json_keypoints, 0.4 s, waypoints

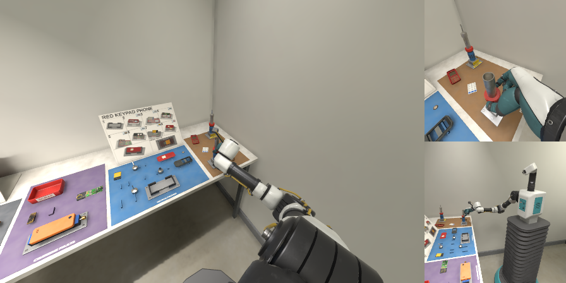R 510 -537 112, 64 9 -77, 14 -99 0, 23, tips 16 20 124, 15 71 125, 7 45 63, -10 42 56, -22 42 51. Base. Head -43 35. Camera 73 -67 638, 57 -56 -59, -69 -73 2
{"arm": {"points": [433.2, -547.0, 204.3, 506.7, -515.5, 112.3, 512.5, -557.6, 112.4], "thumb": [15.6, 20.4, 124.3], "index": [15.2, 70.9, 125.2], "middle": [6.6, 44.9, 62.9], "ring": [-9.8, 42.3, 56.1], "little": [-21.7, 42.0, 51.2]}, "base": [0.0, 0.0, 0.000], "head": [-0.758, 0.605]}

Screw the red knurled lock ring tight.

{"arm": {"points": [445.5, -494.3, 204.4, 518.3, -522.7, 112.3, 504.2, -546.0, 112.4], "thumb": [18.0, 44.0, 118.2], "index": [18.1, 48.9, 118.5], "middle": [6.7, 44.7, 63.0], "ring": [-9.8, 42.5, 55.9], "little": [-20.9, 41.4, 51.3]}, "base": [0.0, -0.1, 0.000]}
